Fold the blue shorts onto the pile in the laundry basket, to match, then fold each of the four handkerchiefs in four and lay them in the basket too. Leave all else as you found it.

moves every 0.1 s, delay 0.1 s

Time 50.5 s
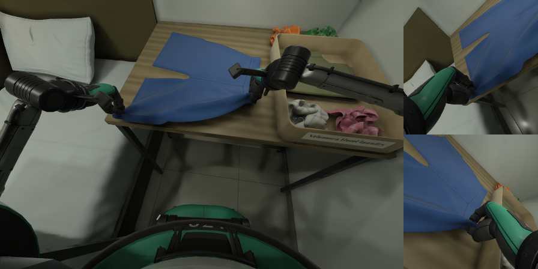C560 R545599344500600500508500600002t515543622i517560625m504559625r488554622l472556609e616547272 L438599328500600501487501401000t516447619i521443626m504449624r488452622l472450609e398580233 E502552

hold
hold
hold
hold
hold
R498498498 L499496494498501501500
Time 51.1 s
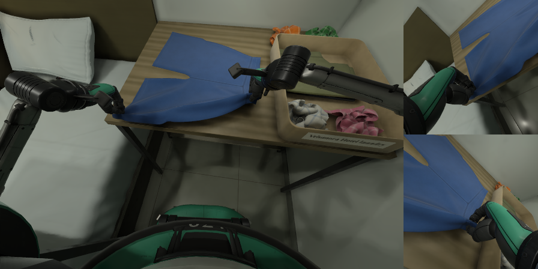C560 R545599344500600500508500600002t515543622i517560625m504559625r488554622l472556609e616547272 L438599328500600500487500401000t516447619i521443626m504449624r488452622l472450609e398580233 E502552

R496496496499499500500 L498493489495502501500
R495495496498498500500 L497491486494502501500
R495495496498498500500 L498491486494502501500
R495495496498498500500 L498491486493502501500
R495495496 L498491486493503501500
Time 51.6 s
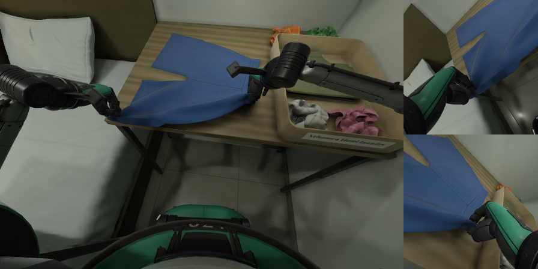C560 R543597342500600498506502600002t515543622i517560625m504559625r488554622l472556609e616546272 L437596323498600493484493401000t516447619i521443626m504449624r488452622l472450609e396578233 E502552

R495495496498499500500 L498491486494503501500
R495495495498498501500 L498491486494502501500
R495495495498498501500 L497492486493502501500
R495495495498498500500 L497491486493502501500
R495495496 L498491486494503501500
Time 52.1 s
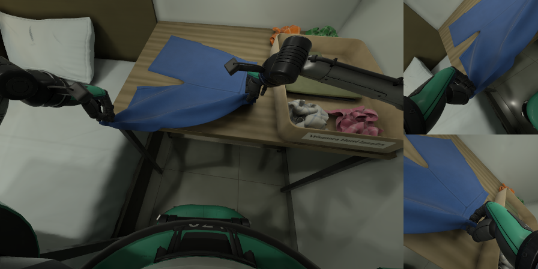C560 R541595340500600495503505600002t515543622i517560625m504559625r488554622l472556609e615546273 L436591315496598482480481404000t516447619i521443626m504450624r488452622l472450609e394575235 E502552

R495496496498499500500 L498491486494503502500
R495496496498498500500 L497492486494502502500e491487503
R496495497 L498492487494502501500e487482501
R497497497499499500500 L499495492e491486501
L499498497498501500500
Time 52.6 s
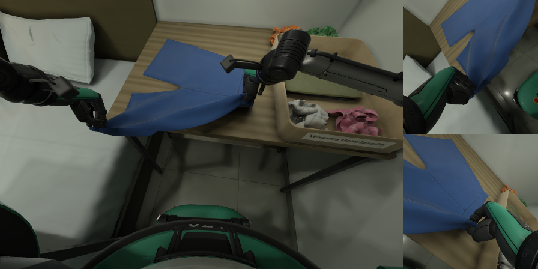C560 R538593338500600492500508600002t515542622i517560625m504559625r488554622l472556609e614545274 L435587308493596472477471407000t516447619i521443626m504450624r488452622l472450609e390570236 E502552

R500500500
hold
hold
hold
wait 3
R500499498500501500500 L499492508501500500500e493488507
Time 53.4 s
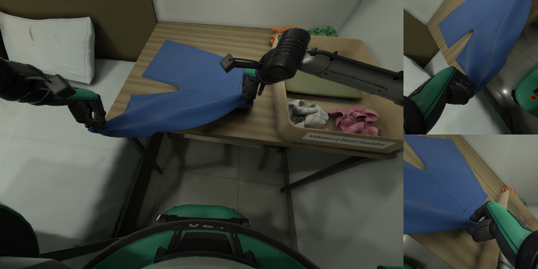C560 R538593337500600491499509600002t515542622i517560625m504559625r488554622l472556609e614545275 L434586307492595470476469408000t516447619i521443626m504450623r488452622l472450609e389569236 E502552

R499498496500502500500 L498485517502500500500e487477514
R498498496500503500500 L496481521503500499500e490478518
R498498496500503500500 L496481522503500499500
R498498496500503500500 L497482522503500499500
R498497496500503500500 L497482521503500499500
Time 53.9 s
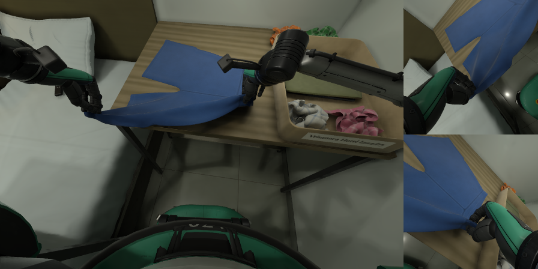C560 R537592336500600491503509600002t515542622i517560625m504559625r488554622l472556609e614545275 L433579316493596474476473407000t516447619i521443626m504450623r488452622l472450609e385561243 E502552

R498498495500503500500 L497482520503500499500
R499498495500503500500 L497481521503500499500
R499498496500503500500 L497481521503500499500
R498498497500503500500 L498482521503500499500
R499498497500503500500 L501484521503500500500
